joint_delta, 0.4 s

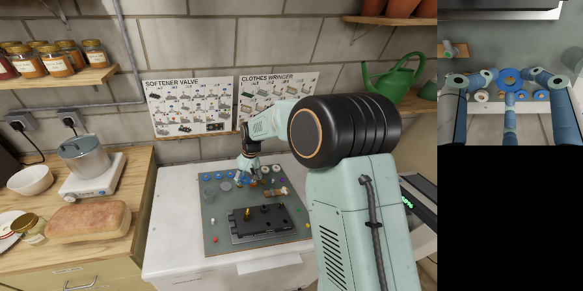R joints -1 30 94 0 49 -59, 521 11 119, 1 1 -100, 50 87 1, 38, tips 0 -27 146, 22 13 147, -24 14 146. Torso joints 291. Base. Camera 56 197 704, 77 -12 -63, -15 -99 0

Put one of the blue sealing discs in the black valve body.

R473362672497471529485t500504499i495497498m505498498 B500500500
